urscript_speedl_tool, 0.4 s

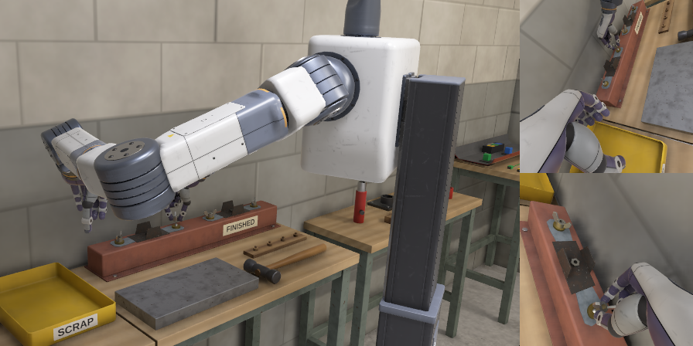R -220 563 1558, 0 100 0, -99 0 12, 4, tips 16 34 124, 16 60 126, 6 44 67, -10 42 59, -21 40 54. L -340 431 1149, 0 100 0, -2 0 -100, 64, tips 15 -8 124, 21 -86 126, 4 -86 126, -13 -86 122, -28 -88 109. Base. Camera 669, 1 26 97, 100 -5 0

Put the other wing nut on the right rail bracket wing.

speedl(in_tool([-0.001, -0.001, 0.025, 0.00, 0.00, 0.00]), a=5) # right
rq_move(255) # right
set_thumb([0.000, 0.000, 0.000]) # right
set_index([0.000, 0.000, 0.000]) # right
set_middle([0.000, 0.000, 0.000]) # right
set_ring([0.000, 0.000, 0.000]) # right
set_little([0.000, 0.000, 0.000]) # right
speedl(in_tool([0.000, 0.000, 0.000, 0.00, 0.00, 0.00]), a=5) # left
rq_move(86) # left
set_thumb([0.000, 0.000, 0.000]) # left
set_index([0.000, 0.000, 0.000]) # left
set_middle([0.000, 0.000, 0.000]) # left
set_ring([0.000, 0.000, 0.000]) # left
set_little([0.000, 0.000, 0.000]) # left
set_base([0.000, 0.000, 0.000])
